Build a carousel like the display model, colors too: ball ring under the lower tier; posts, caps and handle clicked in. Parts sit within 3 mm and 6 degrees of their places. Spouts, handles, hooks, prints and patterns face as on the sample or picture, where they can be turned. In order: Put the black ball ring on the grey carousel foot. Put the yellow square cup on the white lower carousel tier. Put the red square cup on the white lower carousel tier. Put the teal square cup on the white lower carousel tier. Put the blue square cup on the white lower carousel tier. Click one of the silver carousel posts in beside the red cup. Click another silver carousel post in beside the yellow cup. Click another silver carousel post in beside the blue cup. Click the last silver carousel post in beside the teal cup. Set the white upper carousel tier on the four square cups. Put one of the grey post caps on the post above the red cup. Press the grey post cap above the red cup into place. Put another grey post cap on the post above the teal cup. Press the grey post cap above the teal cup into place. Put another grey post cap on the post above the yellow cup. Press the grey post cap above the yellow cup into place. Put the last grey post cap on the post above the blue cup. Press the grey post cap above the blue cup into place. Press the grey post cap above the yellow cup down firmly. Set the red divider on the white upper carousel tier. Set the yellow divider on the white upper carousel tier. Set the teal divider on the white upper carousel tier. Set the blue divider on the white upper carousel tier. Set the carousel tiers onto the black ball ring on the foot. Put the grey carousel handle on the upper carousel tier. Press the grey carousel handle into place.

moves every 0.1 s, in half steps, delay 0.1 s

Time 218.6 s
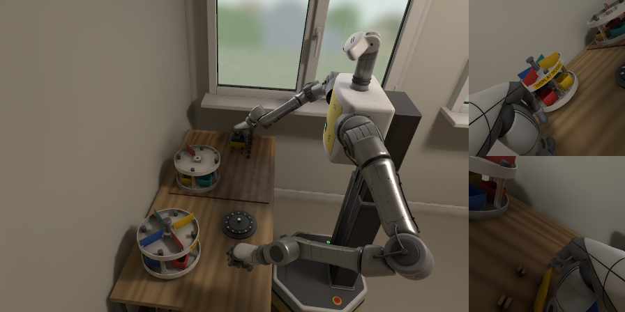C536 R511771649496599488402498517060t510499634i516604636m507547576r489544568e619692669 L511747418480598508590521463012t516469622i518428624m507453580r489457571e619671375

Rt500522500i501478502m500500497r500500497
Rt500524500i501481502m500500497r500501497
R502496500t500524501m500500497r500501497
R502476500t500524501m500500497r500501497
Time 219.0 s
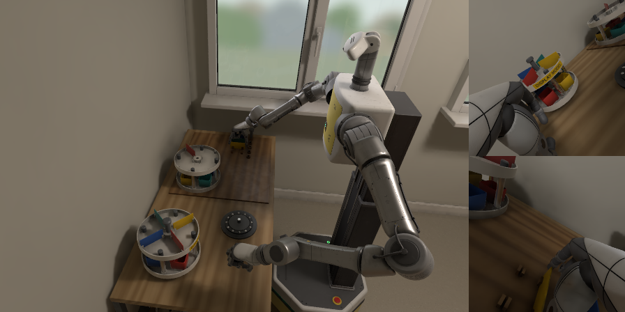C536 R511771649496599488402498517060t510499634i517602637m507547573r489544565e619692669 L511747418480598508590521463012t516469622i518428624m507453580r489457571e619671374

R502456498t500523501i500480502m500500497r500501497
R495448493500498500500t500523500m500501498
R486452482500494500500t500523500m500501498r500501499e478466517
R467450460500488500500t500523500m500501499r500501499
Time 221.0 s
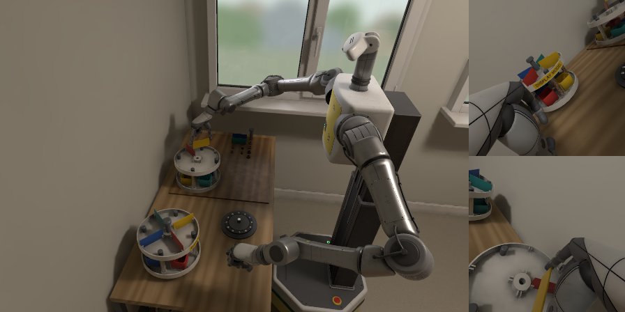C536 R458727584505599488409499458060t510499634i517603637m507548568r489546560e552676646 L510747418480598507590521463012t516469622i518428624m507453580r489457571e619671374

R439514423498480502500t500523500
R450528437498484500500t500523500
R467534458500490502500t500523500
R484530480500494502500t500523500
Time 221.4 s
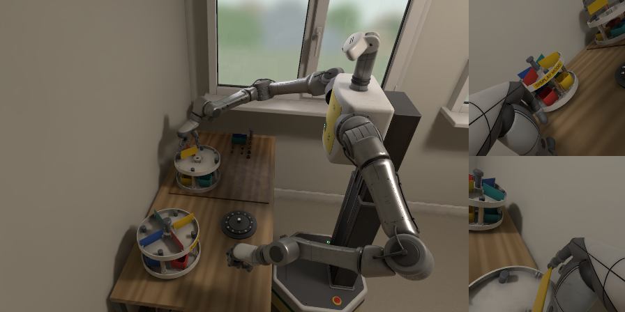C536 R446731568507599489416499446060t510499634i517603637m507548568r489546560e540676629 L510747418481598508590521463012t516469622i518428624m507453580r489457571e619671374

R498522496t500523500
R502510504t500523501
R504504504500502502500t500523501
Rt500523500
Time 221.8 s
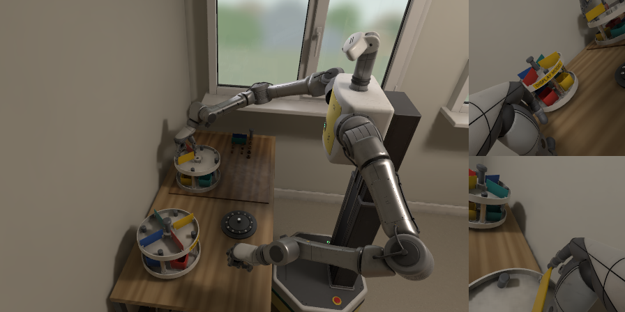C536 R444735567506599489417499444060t510499634i517603637m507548568r489546560e540678628 L511747418480598508590521463012t516469622i518428624m507453580r489457571e619671374

Rt500523500
Rt499523500
R502500502500500502500t499523500
R504504504t499523500
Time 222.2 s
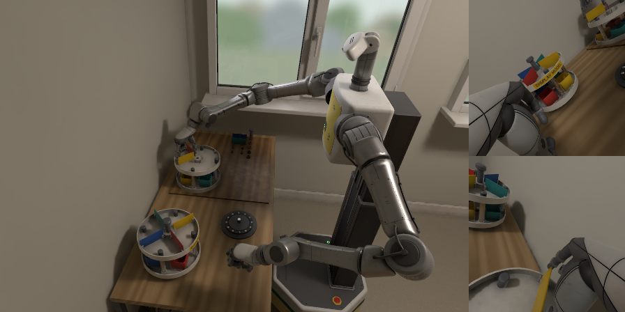C536 R444736567505599489417498444060t510499634i517603637m507548568r489546560e540678628 L510747418480598508590521463012t516469622i518428624m507453580r489457571e619671374

R504506504500500502500t499523500
R502506502t499523500
R502504498t499523500
R499504494t499523501
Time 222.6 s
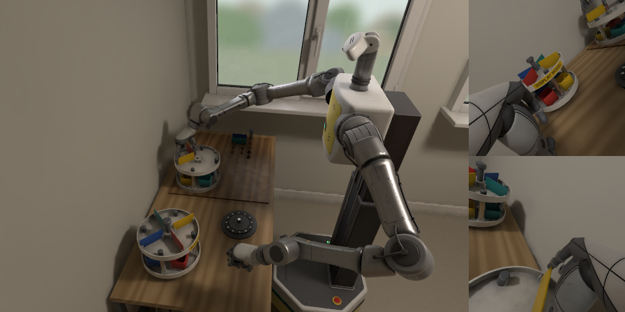C536 R444737567504599490417498444061t510499634i517603637m507548568r489546560e540679628 L511747418480598508590521463012t516469622i518428624m507453580r489457571e619671374

R497504494t499523501
R497502494t499524501
R500504498t500525501i501481502
R502506502t500525501
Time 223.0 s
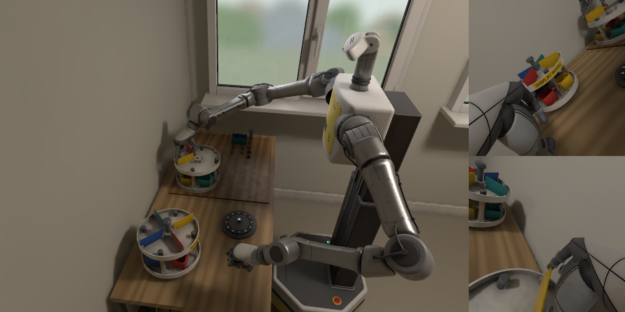C536 R444738565505599490417498444061t510498634i517602637m507548568r489546560e539679626 L510747418481598508590521463012t516469622i518428624m507453580r489457571e619671374

Rt499524501
R502496504t499524501
Rt500524500
Rt500524500
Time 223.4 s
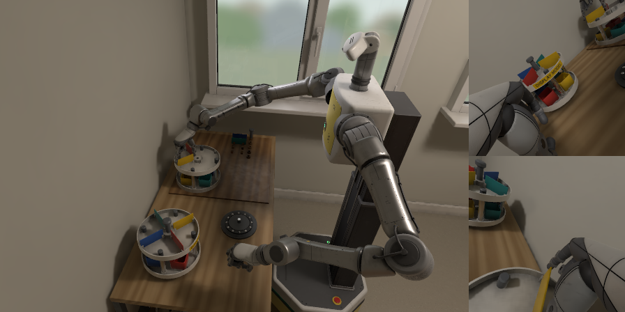C536 R444738566505599490417498444061t510499634i518603637m507548568r489546560e540679626 L511747418480598508590521463012t516469622i518428624m507453580r489457571e619671374

R502500502t500518501i500485502
R502506502t500506501i500495501
R502514502t500499500i500499500
R502512502i500501500
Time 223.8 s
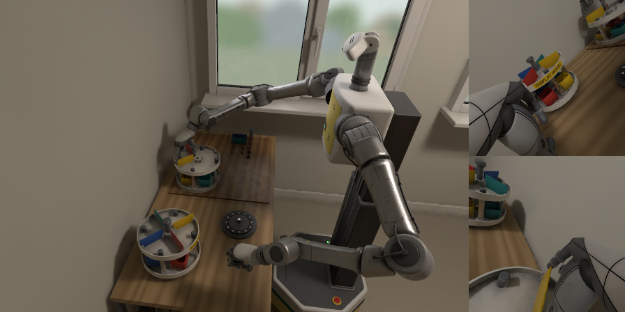C536 R443740566504599490417498444063t510497634i518604637m507548568r489546560e540680626 L510747418480598508590521463012t516469622i518428624m507453580r489457571e619671374

R502508502t500500501
Rt500500501
R502498502t500498500i500501500
Rt499494499i500503499m500499503r500499503
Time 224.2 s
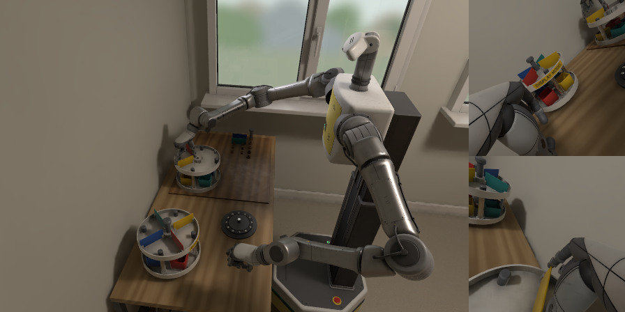C536 R443741566504599490417498444066t510495634i518606636m507548568r489546560e540680625 L510747418480598508590521463012t516469622i518428624m507453580r489457571e619671374

Rt499493498i499505498m500500506r500499506
Rt499496499i499506498m500500506r500499507
Rm500500507r500499506
R504494502m500500506r500499505
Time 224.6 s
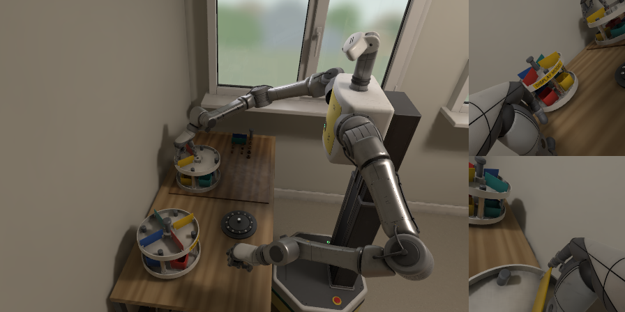C536 R443741566504599490417498445073t509489633i517608636m507548574r489545566e540680625 L510747418480598508590521463012t516469622i518428624m507453580r489457571e619671374

R504474502m500499505r500499504
R505456505
R519460528500504500500m500500501
R540476554500512500500
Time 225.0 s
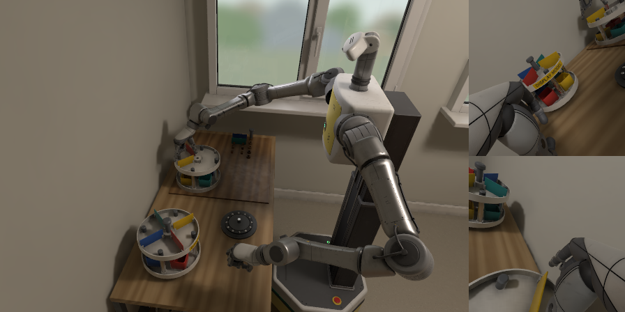C536 R445734568504599490416498445073t509489633i517611635m507547580r489544571e541678629 L510747418481598508590521463012t516469622i518428624m507453580r489457571e619671375

R555490576500516500500
R565498587500518500500e562504581
R567502593500520498500e570502580
R567504593498522498500e573502574
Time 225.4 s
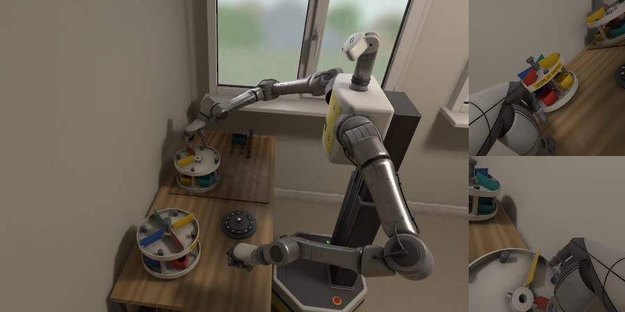C536 R457733585502599490410498457073t509489633i517611635m507547580r489544571e555679647 L511747418480598508590521463012t516469622i518428624m507453580r489457571e619671374

R567506591498520498500
R567512591500520500500
R565520591500520500500
R565526589500520498500
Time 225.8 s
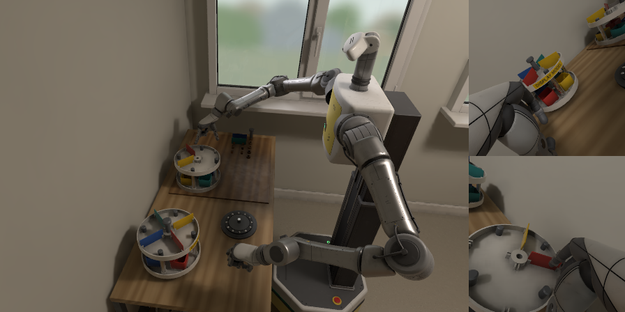C536 R471736604500599489404497472073t509489633i517611635m507547580r489544571e573680661 L511747418480598508590521463012t516469622i518428624m507453580r489457571e619671374

R565530587500520498500
R563534587500520500500
R563538587500518500500
R564540585500518498500
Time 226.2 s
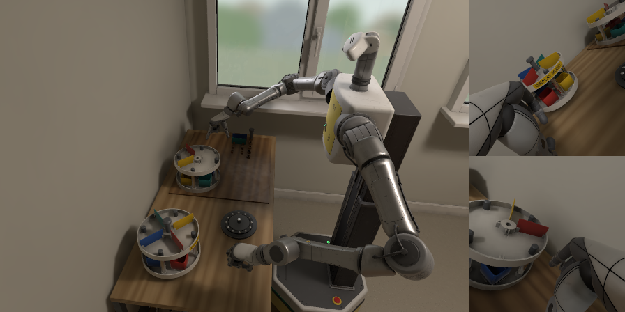C536 R485743623499599488401497486073t509489633i517611635m507547580r489544571e590680669 L511747418480598508590521463012t516469622i518428624m507453580r489457571e619671374

R562538583500520498500
R562538583500520500500
R562540585500518500500
R562540585500518500500
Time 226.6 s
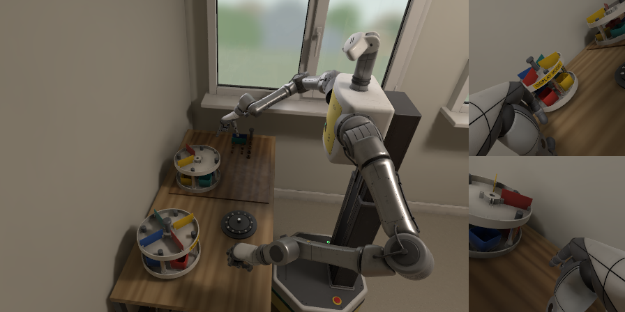C536 R498752641498599488400498500073t509489633i517611635m507547580r489544571e606680673 L511747418480598508590521463012t516469622i518428624m507453580r489457571e619671374

R562538585500520500500
R562538581500520500500
R550540569500516500500
R538538550500512500500
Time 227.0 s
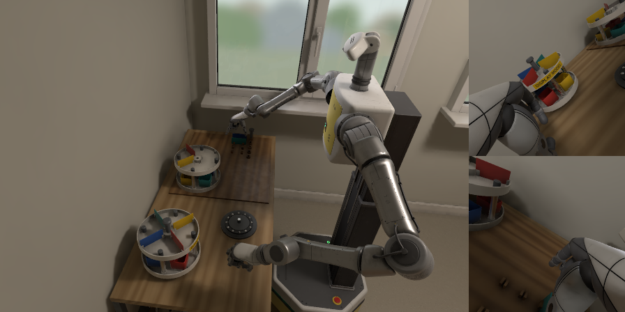C536 R510760658496599488401498514073t509489633i517611635m507547580r489544571e619680674 L511747418480598508590521463012t516469622i518428624m507453580r489457571e619671374

R521530528
R507522507e500510496
Re494504499
hold
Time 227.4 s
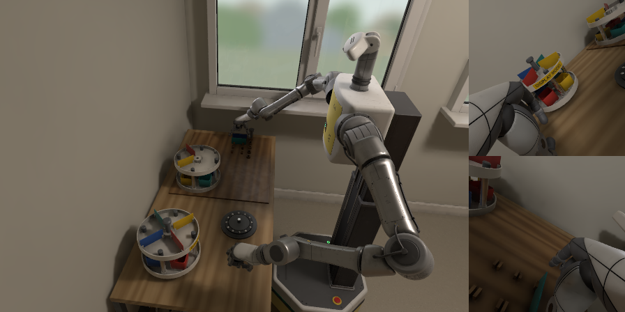C536 R512765661496599488401498517073t509489633i517611635m507547580r489544571e620682674 L510747418480598508590521463012t516469622i518428624m507453580r489457571e619672374

R502498500
hold
R502502500t501505501i500498501
R500512500t501508501i499495501
R500524500500502500500
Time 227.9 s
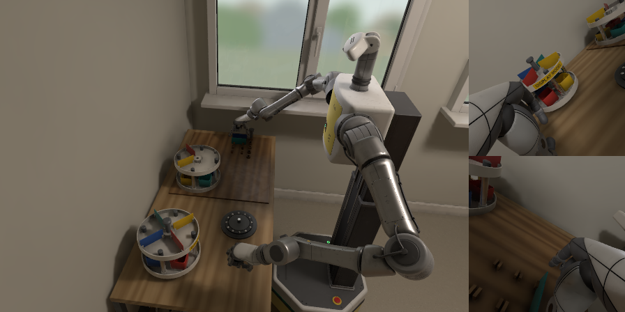C536 R512767661496599488401498517068t509494634i516608636m507547580r489544571e620683673 L511747418480598508590521463012t516469622i518428624m507453580r489457571e619672374

R500526500t501505500i500495500
R502520500t500504500
R502512502t500501500i500501500
Rt500509502i500493502m500500499r500500499
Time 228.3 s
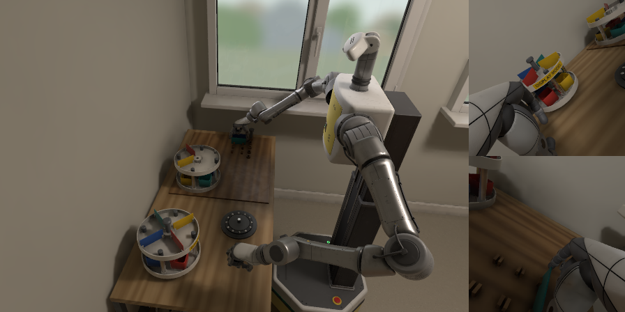C536 R512771661496599488402498517063t510498634i516605635m507547580r489544571e620686672 L511747418480598508590521463012t516469622i518428624m507453580r489457571e619672374

Rt500517502i500483503m500500496r500500497
Rt501523501i501476502
R502500500t501523501i501478502m500500497r500500497
Rt501523501m500500497r500500497
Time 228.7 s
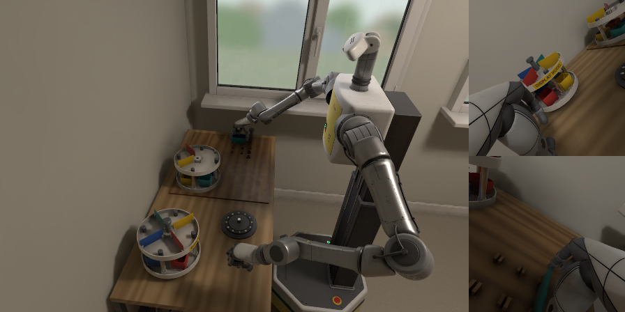C536 R512771661496599488402498517060t510499634i517602636m507547576r489544568e619686672 L511747418480598508590521463012t516469622i518428624m507453580r489457571e619672374

Rt500523501m500500497r500500497
Rt501523501m500500497r500500497
R502496500t501523501m500500497r500501497
R502478500t501523501m500500497r500501497
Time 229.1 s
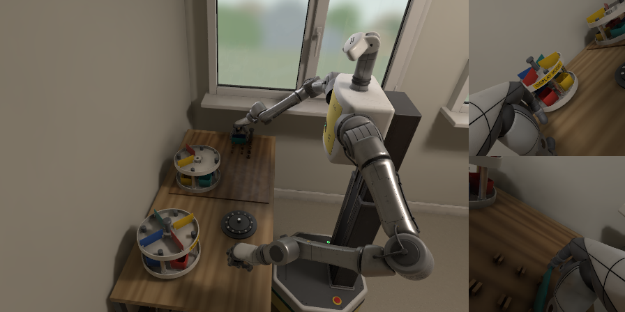C536 R512771661496599488402498517060t510499634i517603637m507547572r489544564e619686672 L511747418480598508590521463012t516469622i518428624m507453580r489457571e619672374

R502456498t501523501m500500497r500501497
R497450490500502500500t501523501m500500497
R489454477500506500500t501523501m500501498r500501498
R476456448500512500500t501523501m500501498
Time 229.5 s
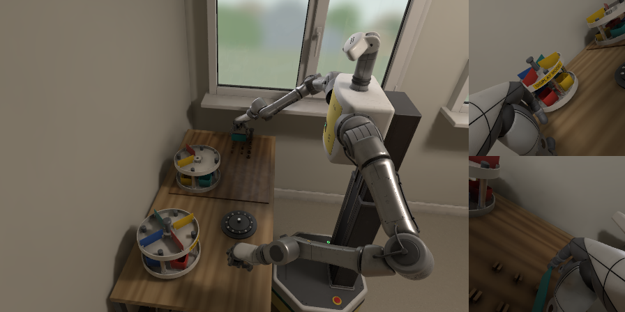C536 R511762659496599489402498519060t510499634i517603637m507548569r489545561e620682673 L511747418480598507590521463012t516469622i518428624m507453580r489457571e619672374

R467458421500518500500t501523501r500501499
R461458410500520500500t501523501
R459458408500520500500t502523501e450548470
R459456408500520500500t502523501e440546465
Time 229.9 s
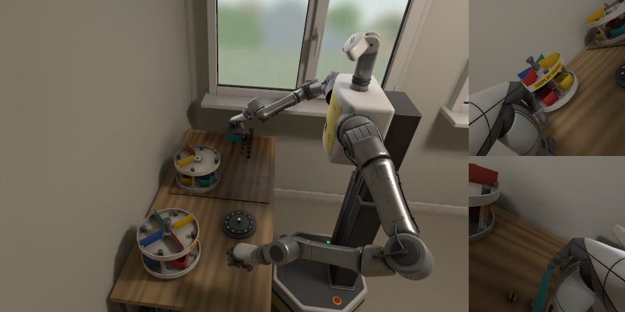C536 R503754641494599489406498533061t510499634i517603637m507548568r489546560e613692668 L510747418481598507590521463012t516469622i518428624m507453580r489457571e619672374

R459458408500522500500t502523501e433546459
R461458410500522500500t502523501
R461458410500520500500t502523501
R461458410500520500500t502523501
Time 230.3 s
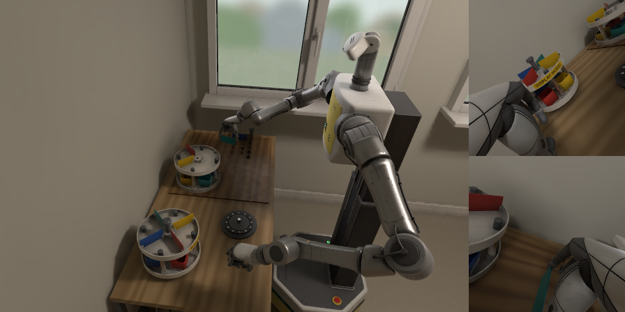C536 R494745622493599490412498548061t510499634i517603637m507548568r489546560e598702659 L510747418480598507590521463012t516469622i518428624m507453580r489457571e619671374

R459458410500520500500t502523501
R459458410502520500500t502523501e405524430
R461460410502522500500t502523501e405516427
R461464410500522500500t502523501i499480502
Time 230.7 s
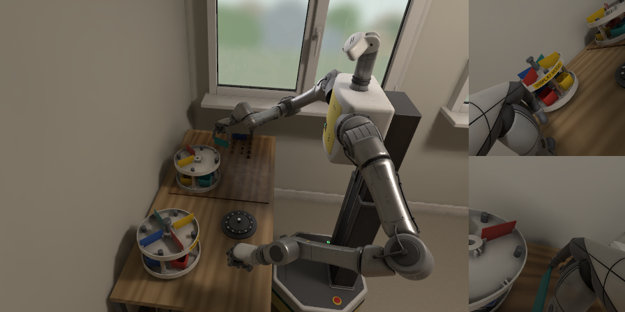C536 R485736603491599492421498561061t510499634i517603637m507548568r489546560e579707644 L510747418481598508590521463012t516469622i518428624m507453580r489457571e619672374

R459472408500522500500t502523501
R459482404500522500500t502523501
R459488404500522500500t502523501e422500398
R459496404500522500500t502523501e430494397
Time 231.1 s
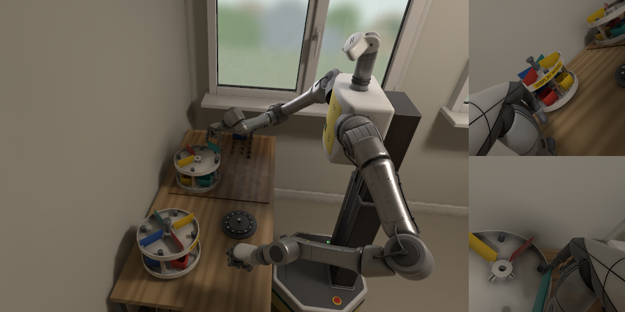C536 R475732582490599493432498574061t510499634i515603636m507548568r489546560e561709623 L510747418481598508590521463012t516469622i518428624m507453580r489457571e619671374

R459502408500522502500t502523501e438492397
R465508422500518502500t502523501e453492409
R475510440500514500500t502523501i501480502e468490429
R488514469t502523501
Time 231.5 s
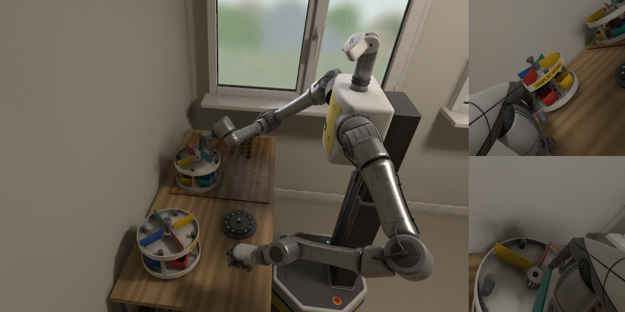C536 R467734565489599495443498582061t510499634i515603636m507548568r489546560e550707604 L510747418481598508590521463012t516469622i518428624m507453580r489457571e619671374

R497514492t502523501
R502508504498500502500t502523501
R502502504t502523501
Rt502523501
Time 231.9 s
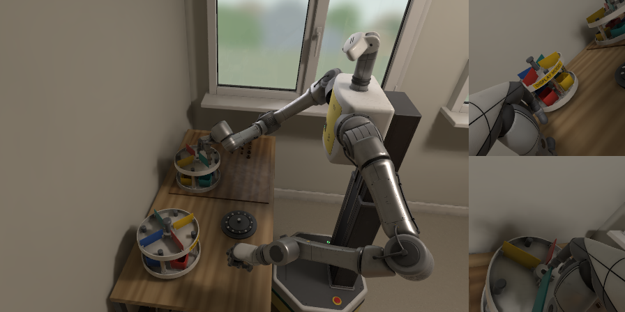C536 R466736564489599495444498583061t510499634i516603636m507548568r489546560e551708603 L511747418480598508590521463012t516469622i518428624m507453580r489457571e619672375

Rt502523501
Rt502523501
R502500502t501523501
R502504504502500498500t501523501
